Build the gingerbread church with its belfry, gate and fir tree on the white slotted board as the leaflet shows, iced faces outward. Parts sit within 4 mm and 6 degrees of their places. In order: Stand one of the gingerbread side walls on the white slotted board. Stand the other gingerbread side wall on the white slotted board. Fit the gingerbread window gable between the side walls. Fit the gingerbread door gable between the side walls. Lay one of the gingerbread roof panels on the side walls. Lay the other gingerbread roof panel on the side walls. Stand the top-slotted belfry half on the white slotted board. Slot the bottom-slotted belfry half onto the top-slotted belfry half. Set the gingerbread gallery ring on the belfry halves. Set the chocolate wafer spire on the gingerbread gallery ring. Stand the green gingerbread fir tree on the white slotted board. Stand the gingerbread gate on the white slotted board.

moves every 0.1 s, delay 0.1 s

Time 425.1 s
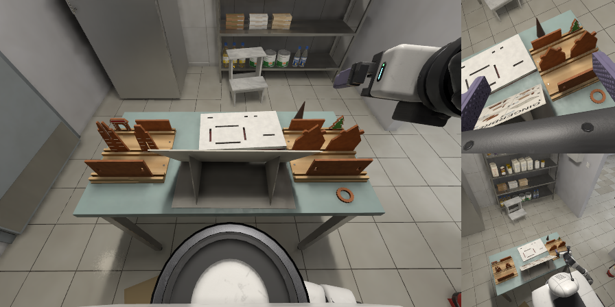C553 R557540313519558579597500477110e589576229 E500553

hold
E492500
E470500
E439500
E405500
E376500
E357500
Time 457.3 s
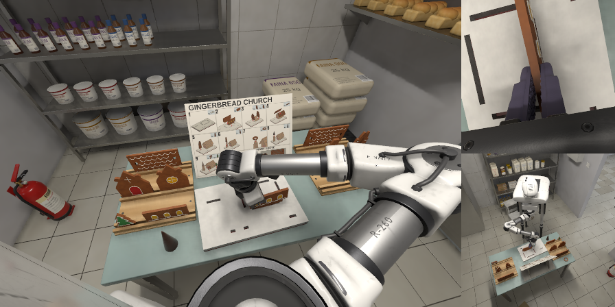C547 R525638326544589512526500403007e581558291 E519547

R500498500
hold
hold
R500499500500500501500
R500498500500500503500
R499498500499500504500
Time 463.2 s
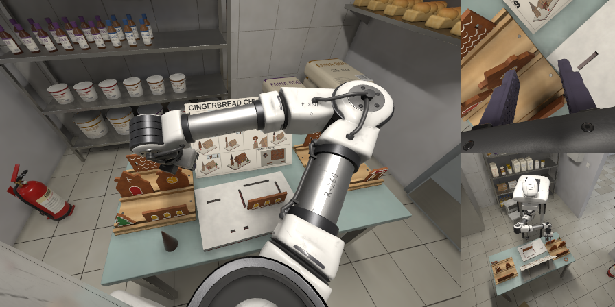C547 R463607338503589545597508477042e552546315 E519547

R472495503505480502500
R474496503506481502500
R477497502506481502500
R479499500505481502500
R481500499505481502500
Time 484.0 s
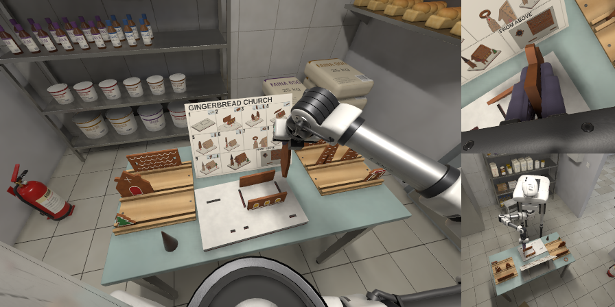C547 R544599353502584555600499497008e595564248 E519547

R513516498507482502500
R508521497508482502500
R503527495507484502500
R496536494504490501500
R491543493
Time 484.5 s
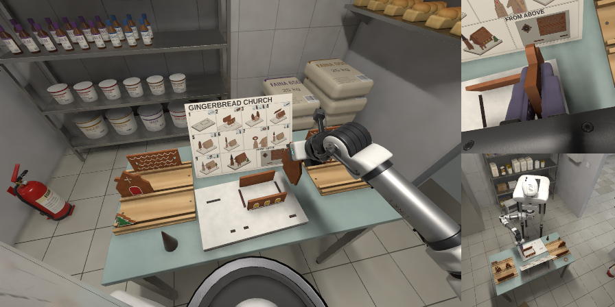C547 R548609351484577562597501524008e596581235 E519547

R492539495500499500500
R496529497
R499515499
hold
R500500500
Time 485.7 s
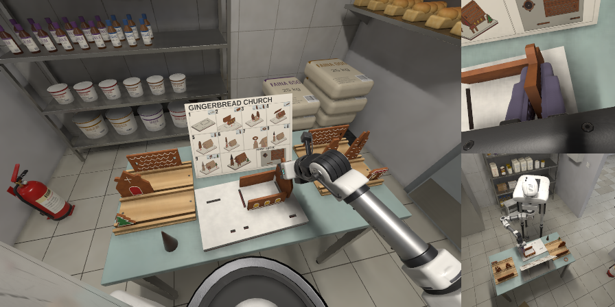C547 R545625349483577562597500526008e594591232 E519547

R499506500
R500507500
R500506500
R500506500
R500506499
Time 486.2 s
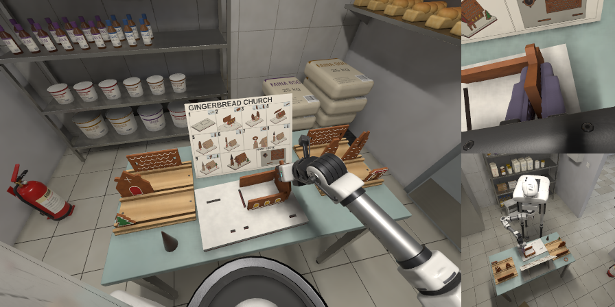C547 R544628349483577562597500526008e594593232 E519547

R500506499
R500505500
R500505500
R500505500
hold
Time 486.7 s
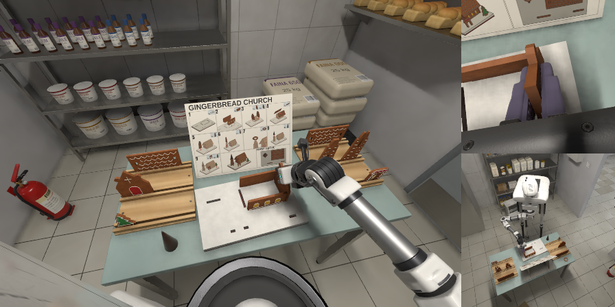C547 R544631349483577562597500526008e593595232 E519547

R500501500
hold
hold
R500500500500500500521
hold
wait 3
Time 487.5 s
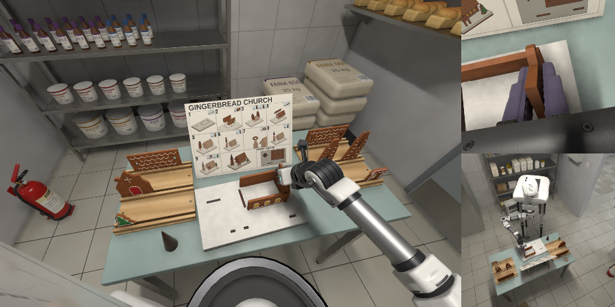C547 R544632349483577562597500526019e593595232 E519547

hold
hold
hold
hold
hold
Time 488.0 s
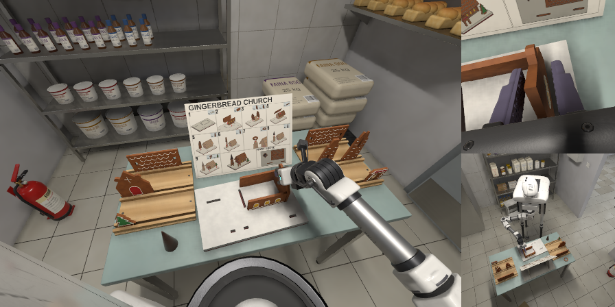C547 R544632349483577562597500526029e593595232 E519547

hold
R502490492500500500514
R504478483500499500500
R504466474500497500500
R501461471499494499500
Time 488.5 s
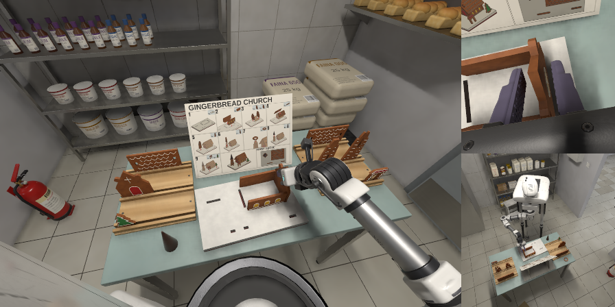C547 R545626345483577562596500527029e593593228 E519547

R494464474498490498500
R485470480497485498500
R476476486497482497500
R469478489497481496500
R461481492497481496500
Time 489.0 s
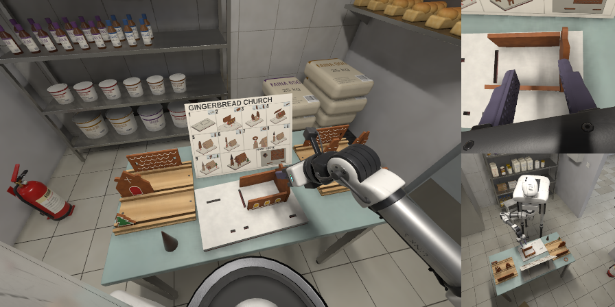C547 R538609333473580554588497548043e593581221 E519547

R455484494496481496500
R449488497496482496500
R446491499497482496500
R444494501497483496500
R444496502497484496500
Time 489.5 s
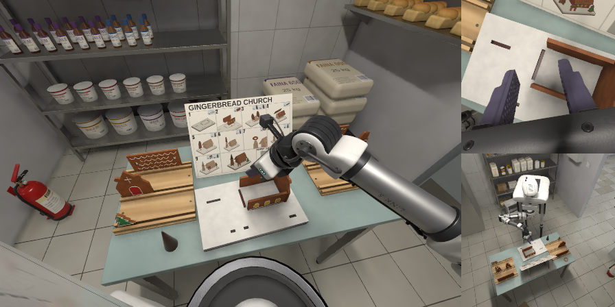C547 R513602331464585538567494574043e596570241 E519547

R444498503497486496500
R444500503497486496500e482481568
R444502504498486496500
R444503505498487497500
R445504505498487497500
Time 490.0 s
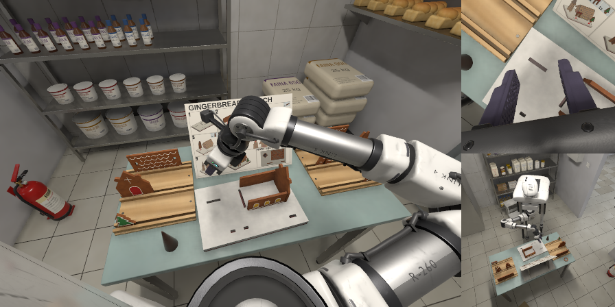C547 R484602332463590524545494589043e588559276 E519547

R445505505498487497500
R445507505498487496500
R446508506498487496500
R446508506499487497500
R446508506499487497500
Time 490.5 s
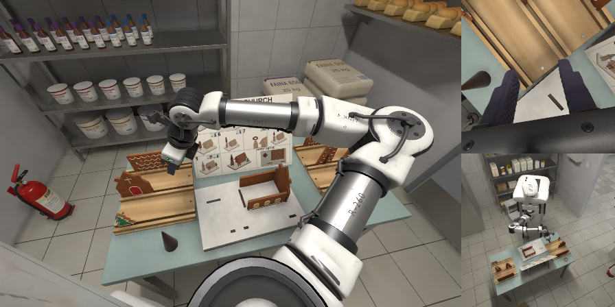C547 R452606335466593511520496598043e561552311 E519547

R446510506498486497500
R447511506498485496500
R448513506499484496500
R451513505499484496500
R457513505499485497500
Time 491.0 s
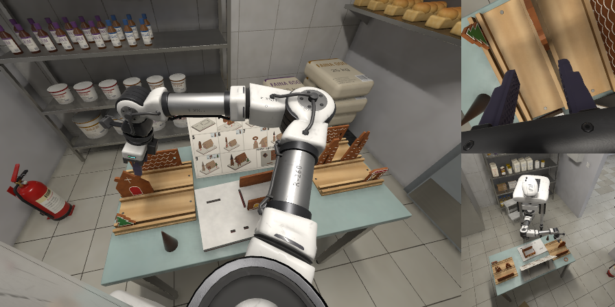C547 R427612338471596500495498600043e537554325 E519547

R466513504499487498500
R479513502500492499500
R490513500
R497508500
R499503500500500500500
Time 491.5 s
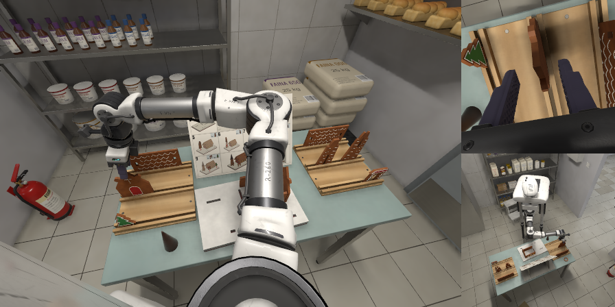C547 R414618338474596495479500598043e519559331 E519547

hold
hold
R499508500
R497516500
R495519499
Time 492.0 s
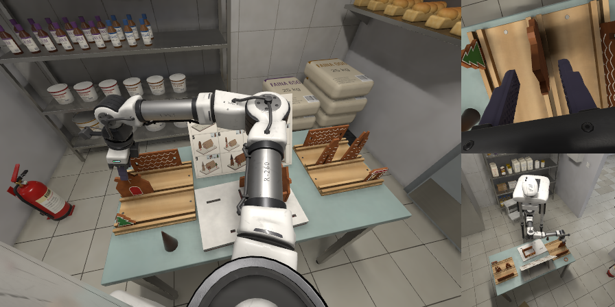C547 R413622338474597495479500598043e518561332 E519547

R495518499
R496517499
R496515499
R497513499
R498512499
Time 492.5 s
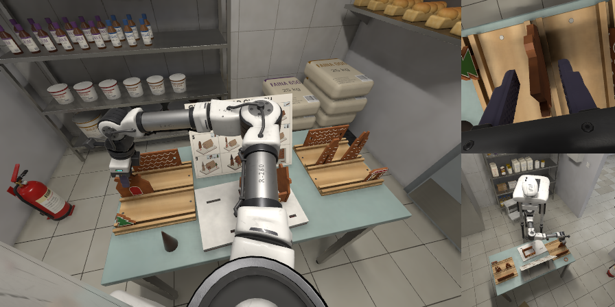C547 R411630338474597495479500598043e516565333 E519547

R498507499
hold
R500500500
R500500500500500500465
hold
R500500500
hold
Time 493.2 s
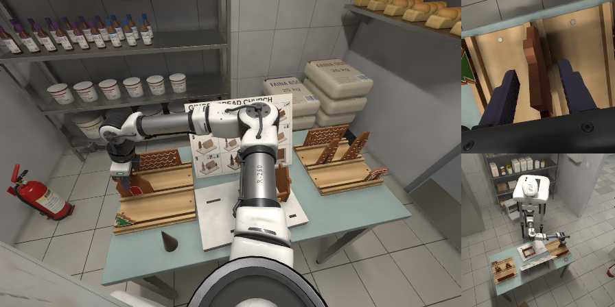C547 R411632338474596495479500598043e516566333 E519547

hold
hold
hold
hold
R500487500
R501475500500501500500
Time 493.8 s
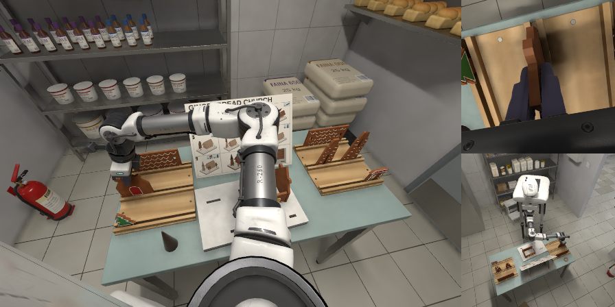C547 R411632338474596495479500598008e516566333 E519547

R505471500500505500500
R511475500500510500500
R517479501500515500500
R523483501500519500500
R530486500500520500500
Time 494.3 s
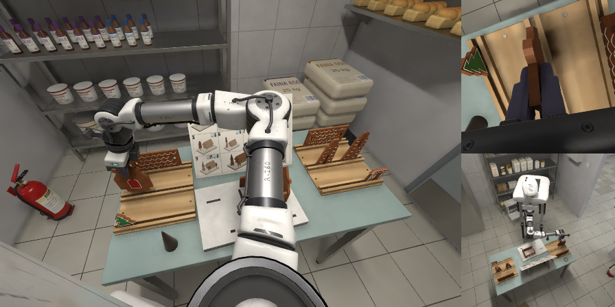C547 R416619338474597499496500600008e523556330 E519547

R535488500500520500500
R541490500500520500500
R546492499500520500500e542489481
R550493499500520500500
R553495499500520500500
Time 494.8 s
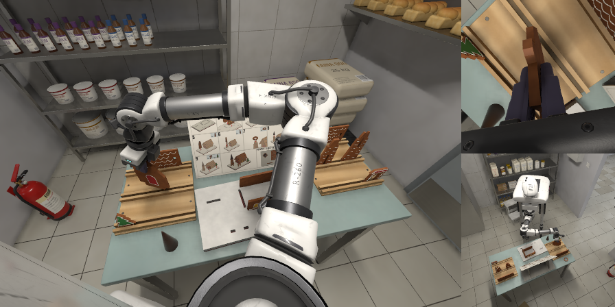C547 R434614338475596508529500596008e539550323 E519547

R555497499500520500500
R557499498499520500500
R559501498499520500500
R559502498499520499500
R558504498500520499500
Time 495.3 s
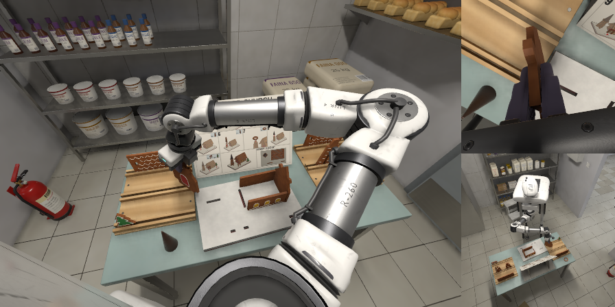C547 R463612337478596516561501579008e564545306 E519547

R556505498500520500500
R554507498500520500500
R551508498499520499500
R545509498499520499500
R539510498500519500500
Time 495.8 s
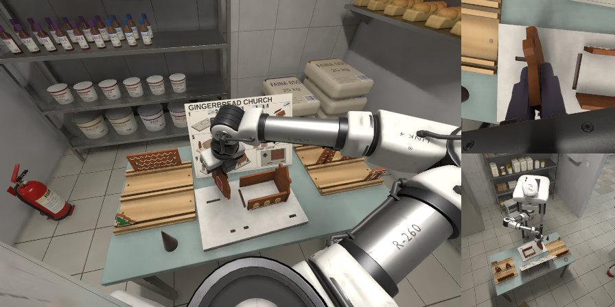C547 R492615337486596522585501552008e581545284 E519547

R532511499500517500500
R524513499500514500500
R513516499500509499500
R505517499
R501511500
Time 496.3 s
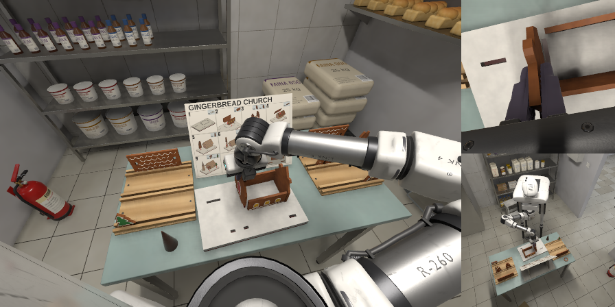C547 R507623336493596525597500526008e586546274 E519547

R500504500
hold
hold
R501501501
R503502501
R504502501
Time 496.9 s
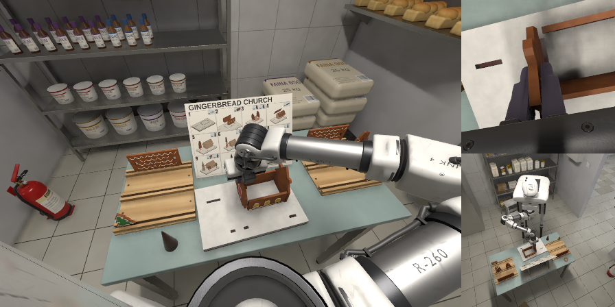C547 R507625336493596525596500526008e586547274 E519547

R504502501
R502504501499500500500
R501505500
R500506500
R500505500
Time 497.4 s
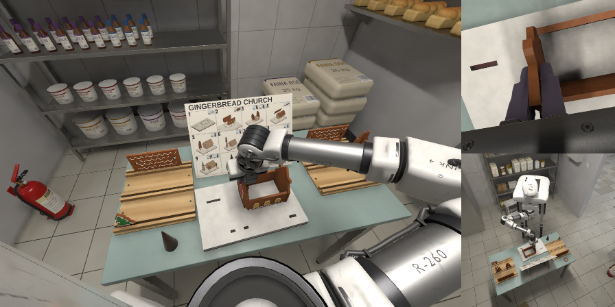C547 R509627337493597524596500526008e586548274 E519547

R500505500
R500505500
R500506500
R500506500
R500505500
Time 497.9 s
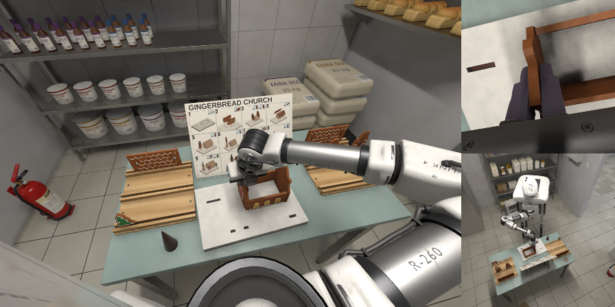C547 R509630337493597524596500526008e586549275 E519547

R500505500
hold
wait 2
R500500500500500500523
hold
hold
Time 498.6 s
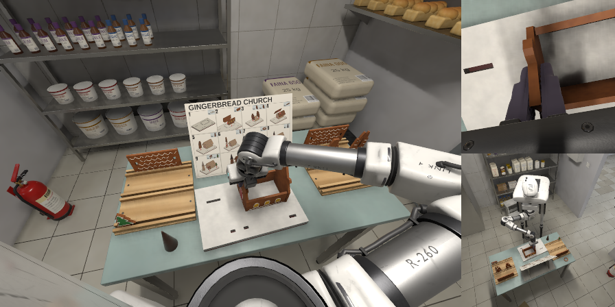C547 R509632337493597524596500526008e586550275 E519547

hold
hold
hold
hold
hold
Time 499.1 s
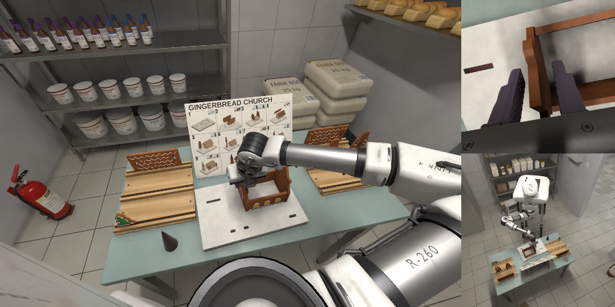C547 R509632337493597524596500526031e586550275 E519547

hold
hold
R501487496500500500509
R501473493
R501463494500502500500
R499461498500505500500e503494490
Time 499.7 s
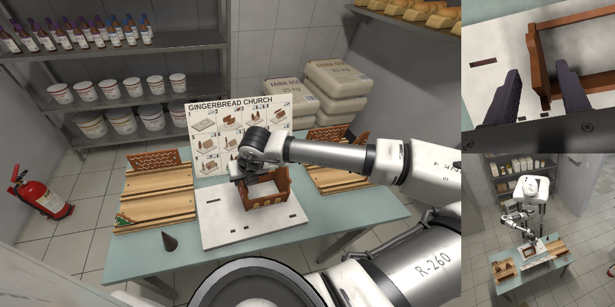C547 R509625335493597525597500526040e587547273 E519547

R496464506501510500500e499501504
R492469514501515499500e495504520
R486473522502518498500e486500535
R480477526502519497500e480499544
R476480529503519497500e473497548
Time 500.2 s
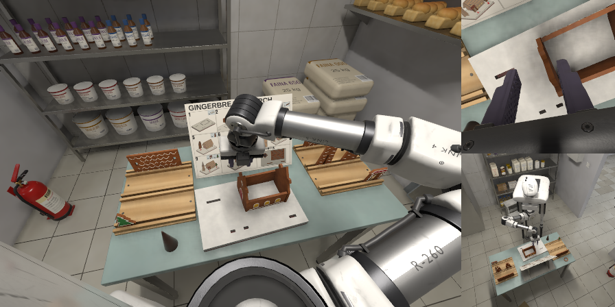C547 R505608341501596528600498503040e584546278 E519547

R472483531503519497500e466499552
R467487531504519496500e459499554
R462491530504519496500e452493551
R458495529505519495500e445487546
R455498527505519495500
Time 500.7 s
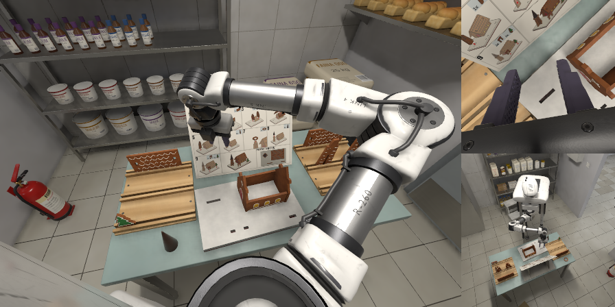C547 R488601357517594530595493468040e565545304 E519547

R452501524505518496500
R450504522506518496500
R450508519506517496500
R449510515506517495500
R449513511506517496500
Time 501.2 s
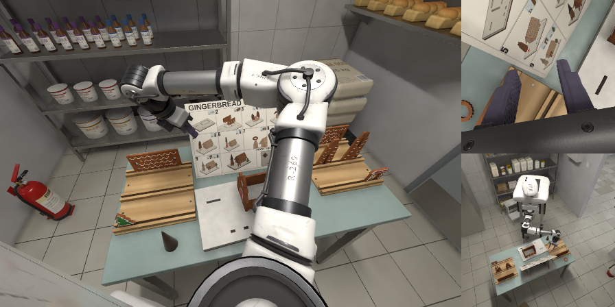C547 R460603369536589529576490436040e525542325 E519547

R448515509506517496500e430510513
R449517506506517496500
R449519503507517496500
R452521500507517496500
R455522498506518496500e434519490
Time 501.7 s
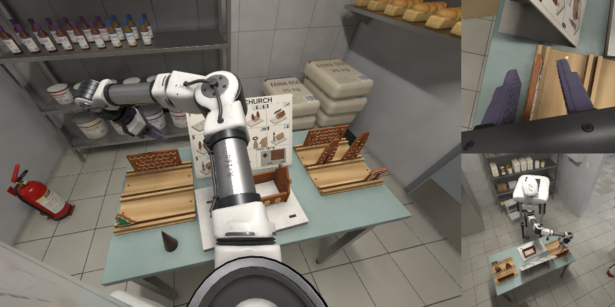C547 R436611371550583525554493416040e495548329 E519547

R461522497506518497500e438520487
R466520496506517497500e444521484
R475520495505515497500e455519483
R483519496504512498500
R495516499503507499500
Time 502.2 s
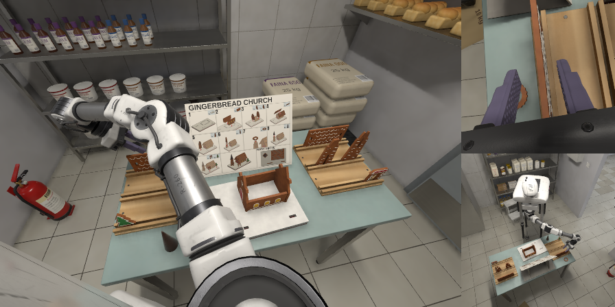C547 R418622369561577516526499403040e464559322 E519547

R504514501501503500500
R505508502
R502504500
hold
hold
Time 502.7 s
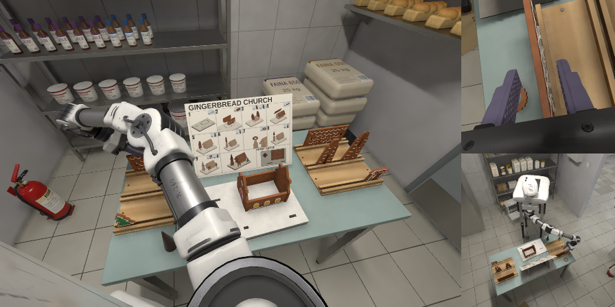C547 R419627369562577514521500402040e461563321 E519547

R505505501
R509510502
R511513502
R510513502
R510512502
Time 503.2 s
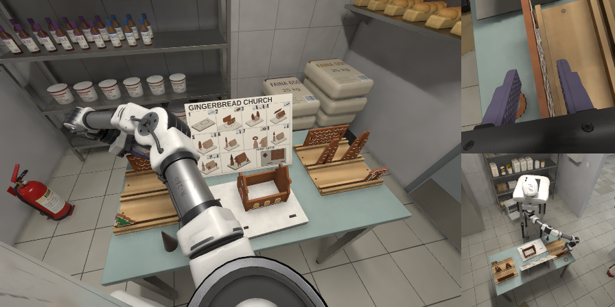C547 R423631370562577514521500402040e465564323 E519547

R509510502
R508509502
R506508501
R504505500
hold
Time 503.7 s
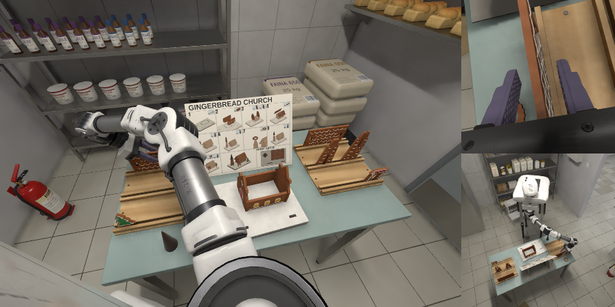C547 R426636370562577514521500402040e468565325 E519547

hold
R499500500500500500468
hold
R500500500
hold
hold
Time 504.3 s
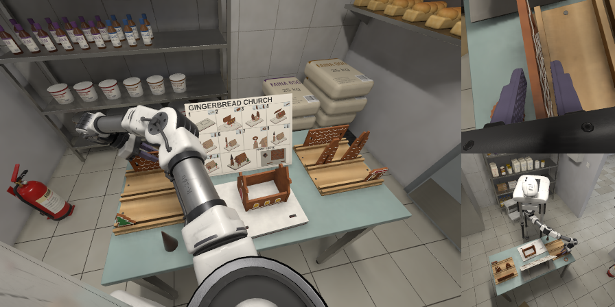C547 R426636370562577514521500402020e468565325 E519547

hold
hold
hold
R500487500
R501473499
R503462495499500501500
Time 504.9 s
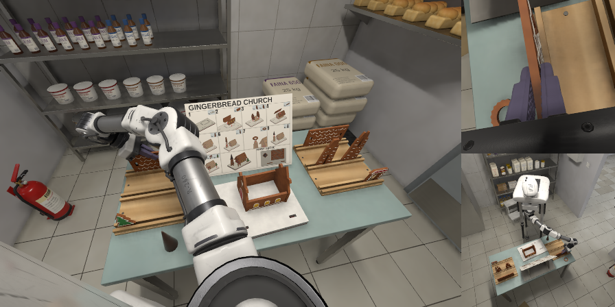C547 R426633370562577514521500402008e469562325 E519547

R507459489498500502500
R513461482496500504500
R519465476494500505500
R526469470493499505500
R530472465492499505500
